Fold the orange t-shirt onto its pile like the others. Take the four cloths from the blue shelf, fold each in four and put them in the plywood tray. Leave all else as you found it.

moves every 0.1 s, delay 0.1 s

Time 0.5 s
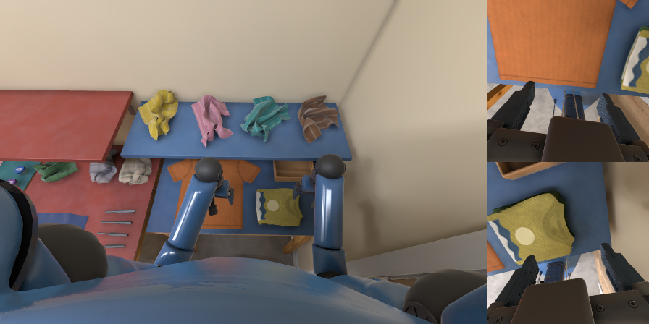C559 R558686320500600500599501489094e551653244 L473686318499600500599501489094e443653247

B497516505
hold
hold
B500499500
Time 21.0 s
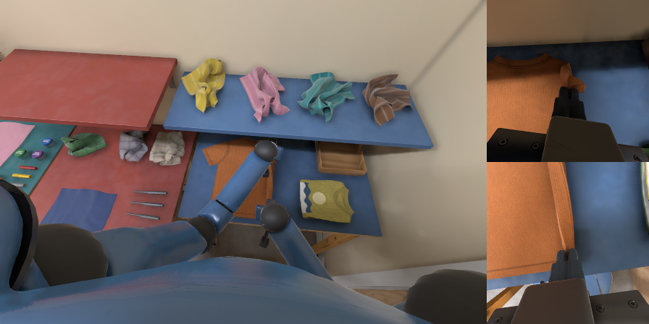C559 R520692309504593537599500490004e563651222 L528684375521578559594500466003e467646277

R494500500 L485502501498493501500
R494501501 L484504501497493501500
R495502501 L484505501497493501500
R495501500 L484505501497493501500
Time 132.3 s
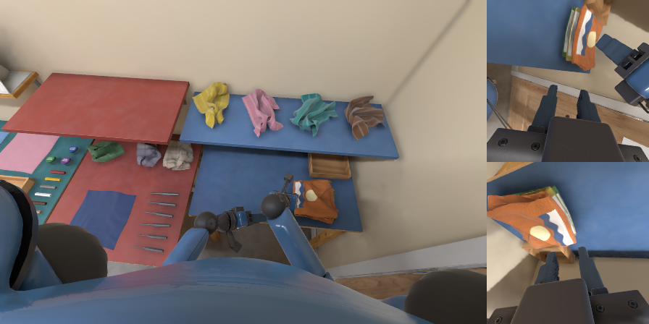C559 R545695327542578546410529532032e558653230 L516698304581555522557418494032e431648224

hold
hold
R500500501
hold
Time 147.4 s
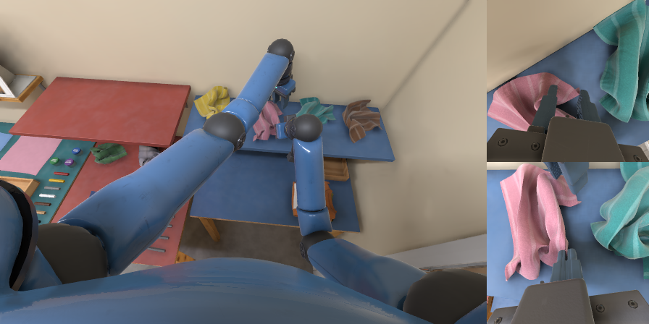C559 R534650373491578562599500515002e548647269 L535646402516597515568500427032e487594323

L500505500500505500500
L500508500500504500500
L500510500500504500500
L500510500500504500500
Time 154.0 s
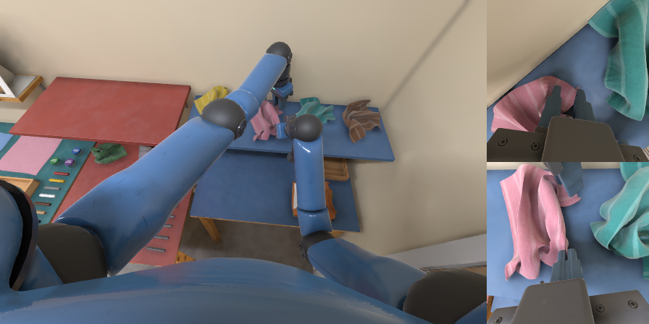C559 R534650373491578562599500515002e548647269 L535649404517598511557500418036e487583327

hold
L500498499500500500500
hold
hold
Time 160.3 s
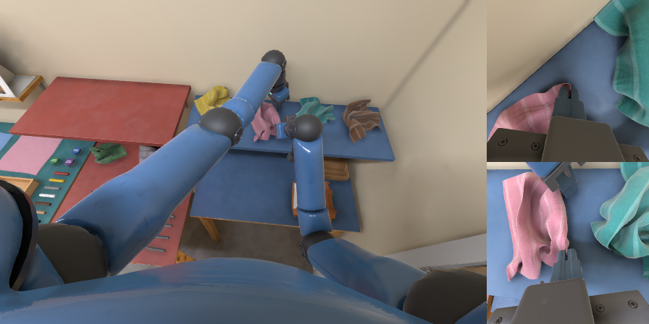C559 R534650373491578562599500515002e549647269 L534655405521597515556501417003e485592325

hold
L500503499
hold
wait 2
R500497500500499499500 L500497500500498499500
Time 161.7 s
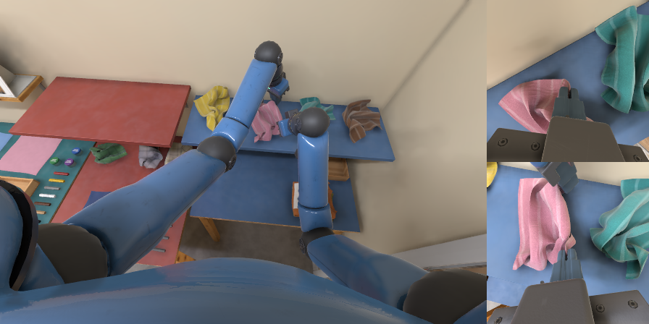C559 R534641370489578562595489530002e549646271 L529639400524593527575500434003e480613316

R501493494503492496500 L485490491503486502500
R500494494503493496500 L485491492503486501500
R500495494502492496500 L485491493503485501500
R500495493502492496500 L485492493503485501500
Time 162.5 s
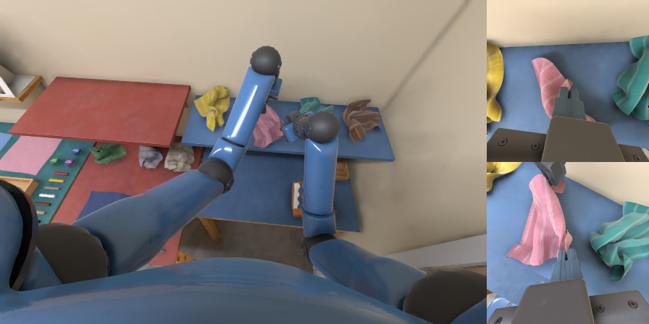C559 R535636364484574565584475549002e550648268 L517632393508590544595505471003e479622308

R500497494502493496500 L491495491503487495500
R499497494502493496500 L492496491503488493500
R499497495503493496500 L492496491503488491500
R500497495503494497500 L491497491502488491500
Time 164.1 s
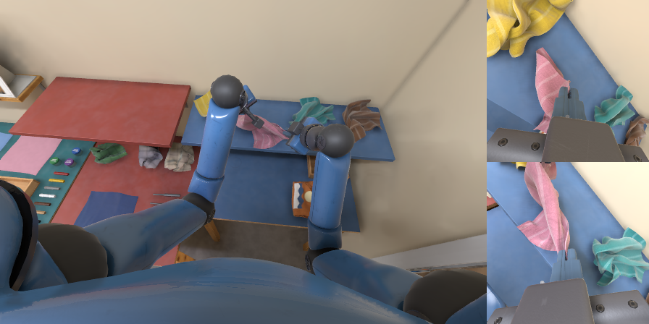C559 R534633355474570567554453570002e552650260 L498629377518579558578452540003e464640291

R499500494502494496500 L491503486498489490500
R499501493502494497500 L491504485498488490500
R499501493502493497500 L491504484498488490500
R500500493503492496500 L492504483498489491500
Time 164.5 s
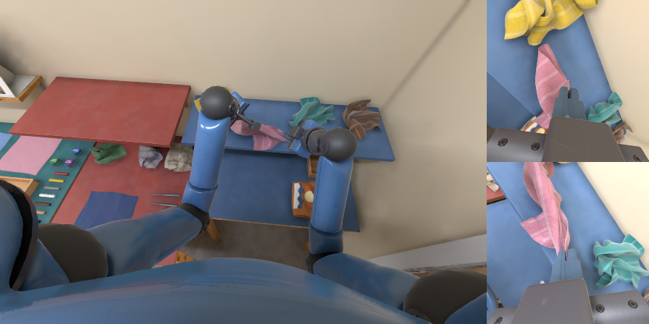C559 R534634353471569566545449573002e552651258 L494630370520577560562442554003e461644285

R499500493503492496500 L493504482499489491500
R499501493503492496500 L493504482500488491500
R499501493503492496500 L493503482500488491500
R499500492504491496500 L493502482500488491500
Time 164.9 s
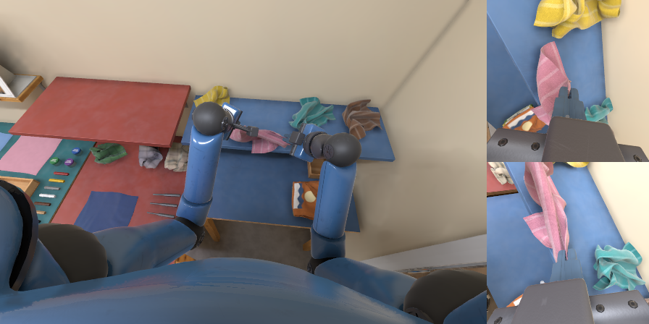C559 R533634350467568566534444575002e553651255 L491632363520576562545436563003e458647278

R498501492504491495500 L493502481500488492500
R499502491504491495500 L492504481500488492500
R498503490504491496500 L492506480500488491500
R498506489504491496500 L491509479499489492500
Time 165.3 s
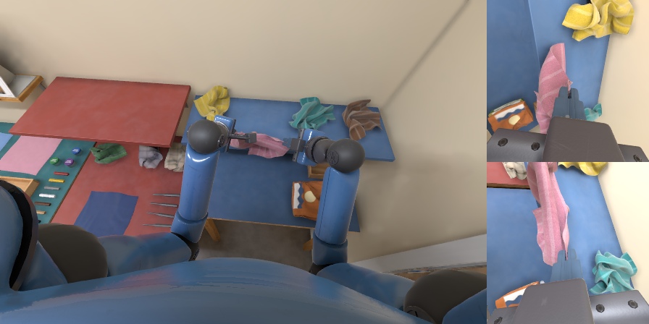C559 R533634346463566565520437575002e553652252 L488633355519573566524432569003e455651269

R498508489503492496500 L492514479498491494500
R498513489501494497500 L494519482497494496500
R498517490499496498500 L495523485497496498500
R499522491498498498500 L496526488497498500500
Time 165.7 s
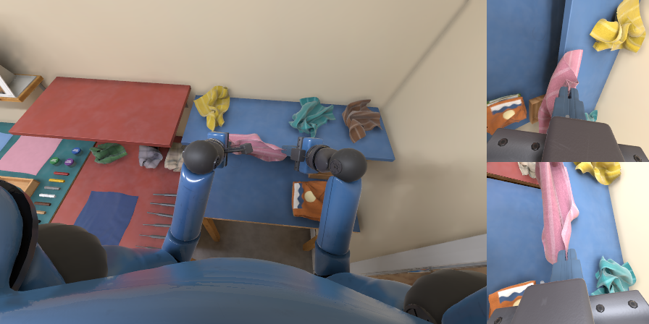C559 R531640341459566563507434574002e553653243 L484641346516573566507433573003e448653254

R499525492498499499500 L497527489496499500500
R500527493498500500500 L498526490496499500500
R500527493497500500500 L499525492497500500500
R500527492496500500500 L499525493497501501500
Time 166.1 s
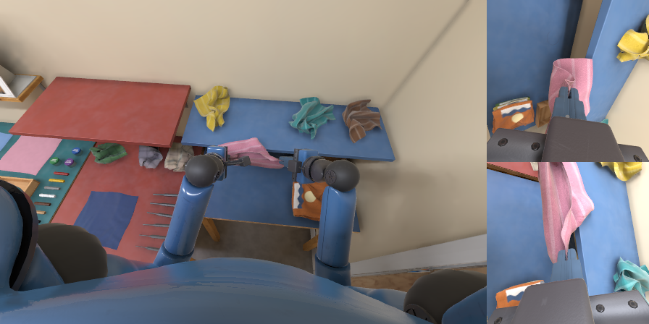C559 R531651338458568560505436577002e553653234 L483652341515577562506436577003e444653245

R500528492496501500500 L499525494497501501500
R500528492497502501500 L500525494497501501500
R501526492497502501500 L500525494497500501500
R501521492497502501500 L500521495497500500500
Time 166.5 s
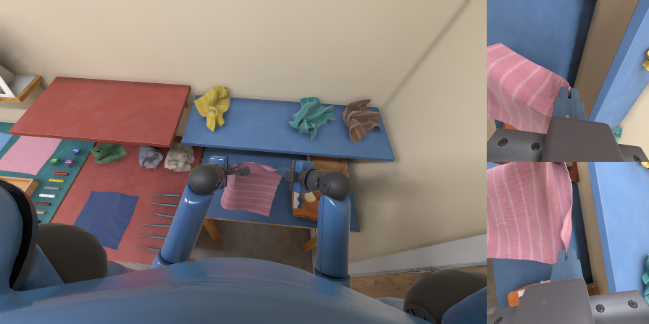C559 R531662335458571557507440580002e552653228 L483663338515579559508440579003e442653241

R500514494497501500500 L500515497498501500500
R500507497 L500507499
L500502500499500500500
R501500500
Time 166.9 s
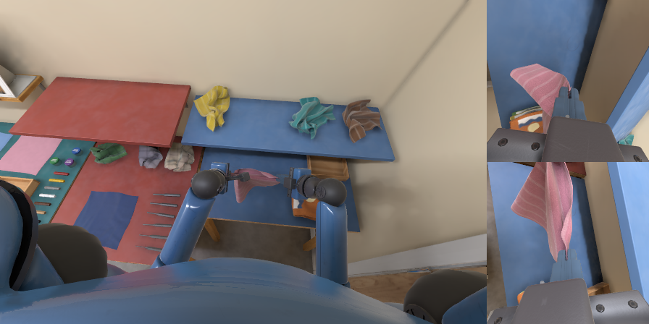C559 R531669332458572555508443582002e552652225 L483669337515581557508442581003e440652239

hold
hold
hold
hold
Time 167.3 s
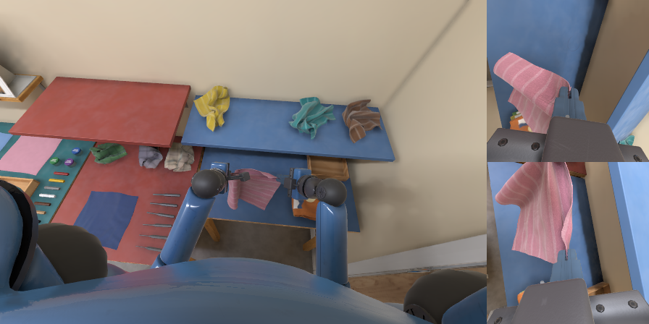C559 R531669332458573555508443582002e552652224 L483670337515581556508443581003e440652239

hold
hold
hold
hold
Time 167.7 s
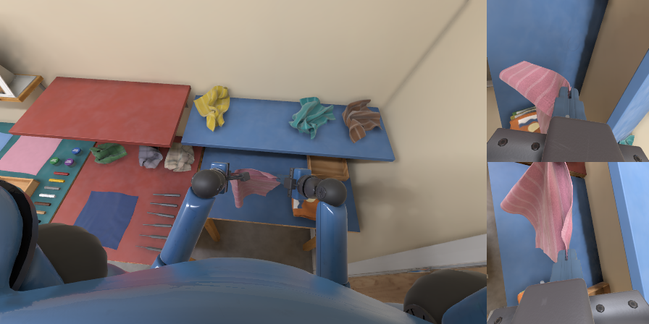C559 R531669332458572555508443582002e552652224 L483670337515581556508443581003e440652239

hold
hold
hold
hold
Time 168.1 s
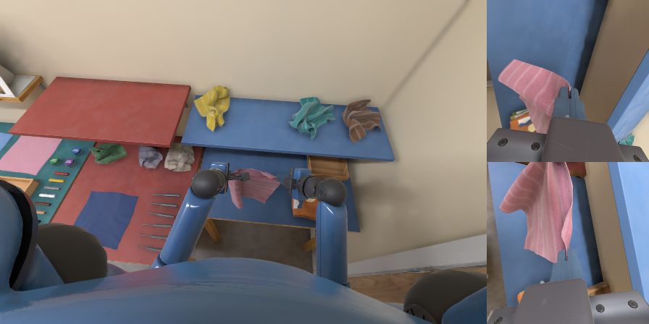C559 R531669332458572555508443582002e552652224 L483670337515581556508443581003e440652239

hold
hold
hold
hold
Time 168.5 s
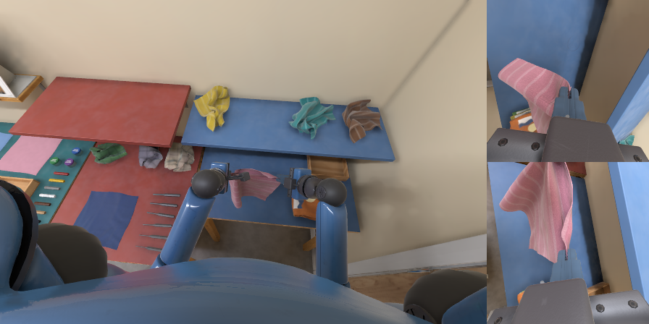C559 R531669332458572555508443582002e552652224 L483670337515581556508443581003e440652239

hold
hold
hold
hold
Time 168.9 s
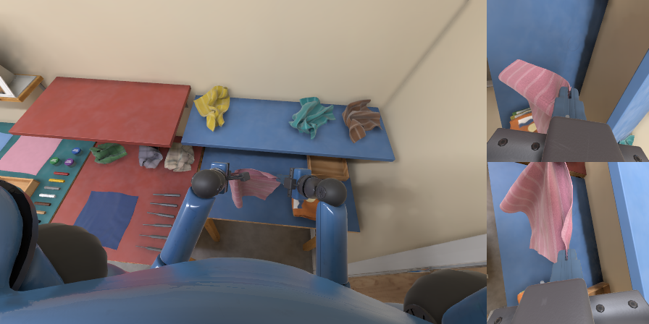C559 R531669332458572555508443582002e552652224 L483670337515581556508443581003e440652239

hold
hold
hold
hold
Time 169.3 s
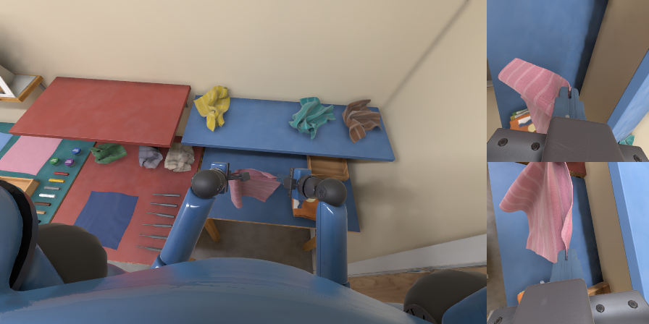C559 R531669332458572555508443582002e552652224 L483670337515581556508443581003e440652239

hold
hold
hold
hold
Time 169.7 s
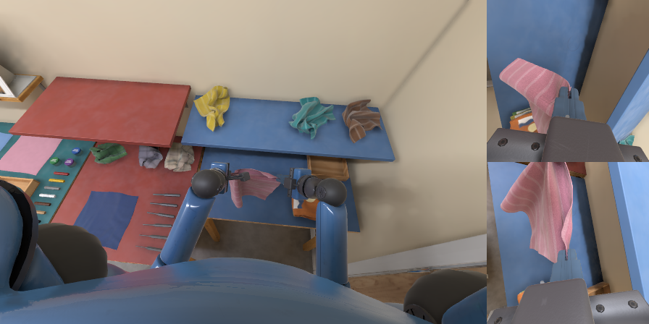C559 R531669332458572555508443582002e552652224 L483670337515581556508443581003e440652239

hold
hold
hold
hold
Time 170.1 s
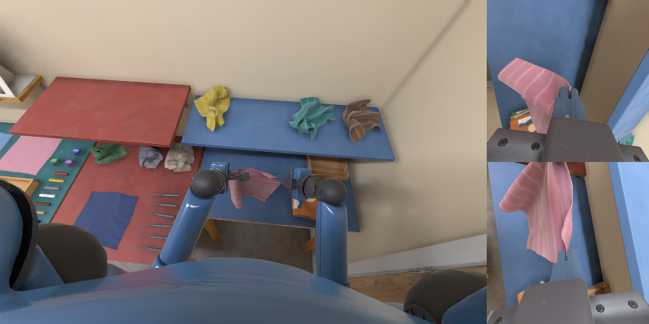C559 R531669332458572555508443582002e552652224 L483670337515581556508443581003e440652239

R500505499 L497504499500498503500
R500509498 L494508499501497505500
R501510498500501500500 L493509499501496506500
R501510498 L492508499500496506500
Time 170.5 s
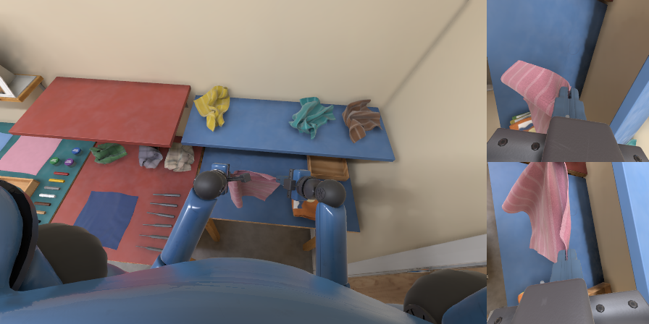C559 R531671332458572555508443582002e552652223 L482671337511582557509442581003e440652238

R501509498 L493508499500496506500
R501508499 L494507499501495506500
R501507499 L495506499501495506500
R501505499 L495504500500496506500
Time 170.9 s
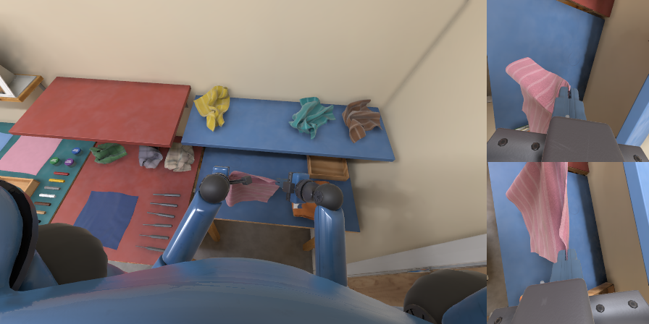C559 R531675331458572555509443582002e552652221 L480675337500582558509442581003e439652239

R501503499 L496502500500496506500
R501502499 L497502500500496506500
hold
L499500500500499501500
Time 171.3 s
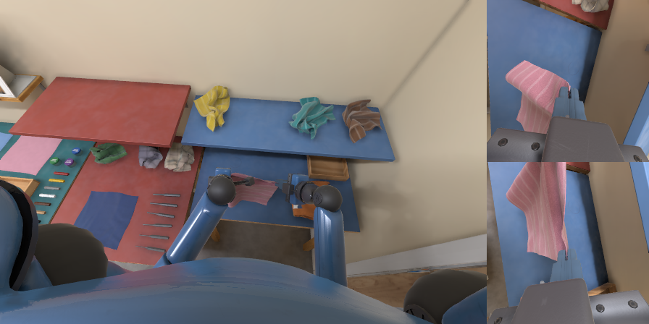C559 R531676331458572555509443582002e552652221 L478676337490581558509443581003e440653241

hold
hold
hold
hold
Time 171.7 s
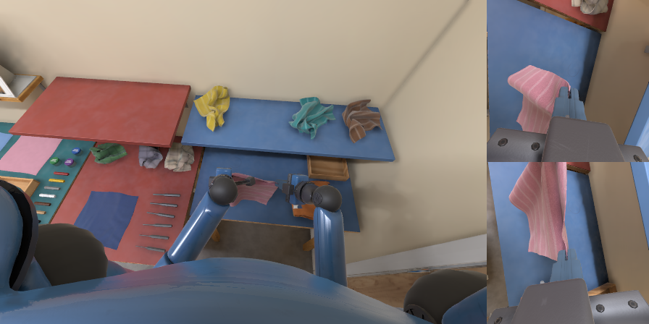C559 R531677331458572555509443582002e552652221 L478676337489581558509443581003e440653241

hold
hold
hold
hold
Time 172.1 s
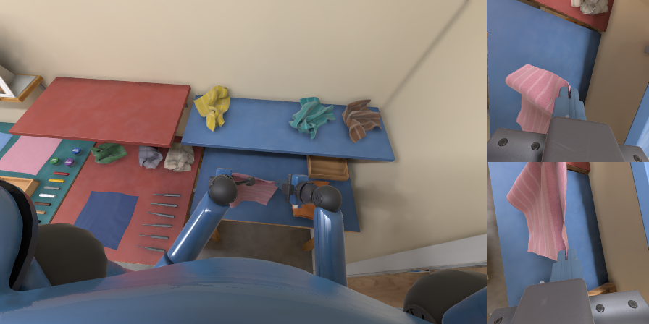C559 R531677331458572555509443582002e552652221 L478676337489581558509443581003e440653241

hold
R501500500
hold
hold
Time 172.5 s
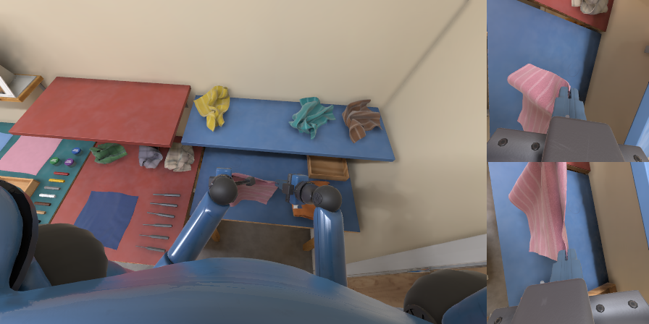C559 R531677331458572555509443582002e552652221 L478676337489581558509443581003e440653241

hold
hold
hold
hold
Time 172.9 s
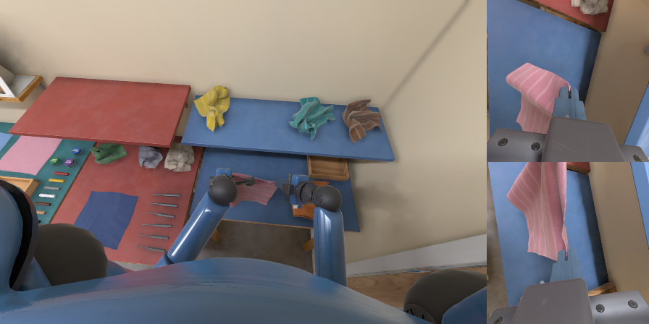C559 R531677331458572555509443582002e552652221 L478676337489581558509443581003e440653241

hold
hold
hold
hold
R493501498500501499500 L491501498
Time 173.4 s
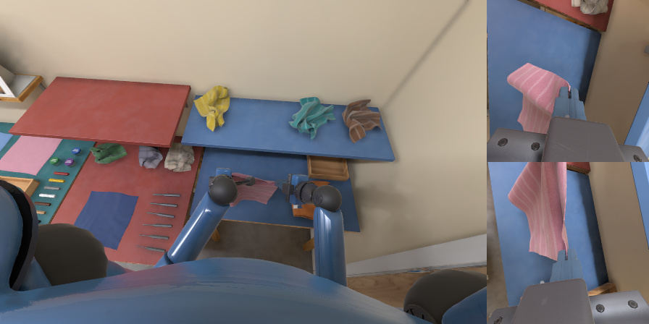C559 R531677331458572555509443582002e552652221 L478676337489581558509443581003e440653241

R485503496499501499500 L484503496499499501500
R482504496499501498500 L481504496
R483504497499501498500 L482504497
R485505499499501498500 L484505498499500500500
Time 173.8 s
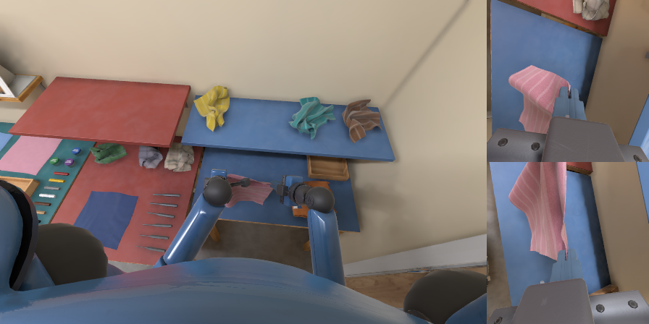C559 R525678330460573555509443582002e554651220 L473678336488581557509443582003e438652238

R487506500499502498500 L487506500
R489506500499502498500 L489506500499500501500
R492506500 L491506500
R494507500499501499500 L494507500499499500500
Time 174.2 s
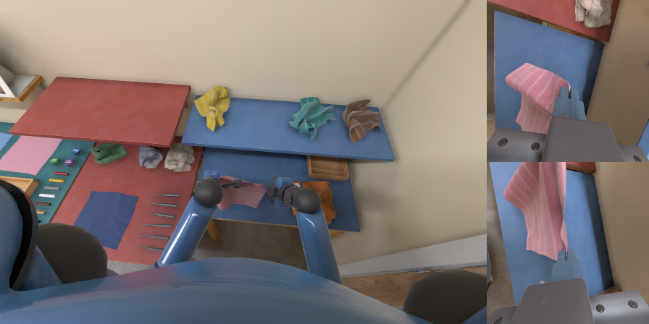C559 R519681330463575555509444582002e556652221 L467681335488582556509445583003e437651233

R496507500498501498500 L496507500
R499508500 L498508501498500500500
R501509502498500500500 L499509503498500501500
R501510504497500500500 L500509505498500501500
